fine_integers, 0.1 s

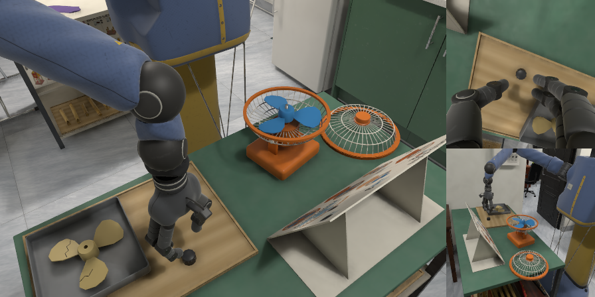R 738 -372 110, 0 0 -100, 31 -95 0, 46, tips 0 -35 177, 15 33 178, -15 34 178. Camera 1140 -468 755, -64 32 -70, 50 87 -5
73793,-37192,11018,31019,4887,7,4598,0,-3494,17653,1517,3341,17788,-1517,3367,17819

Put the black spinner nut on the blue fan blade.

73709,-37104,8135,31040,4856,144,4601,0,-3511,17655,1517,3332,17787,-1517,3340,17815
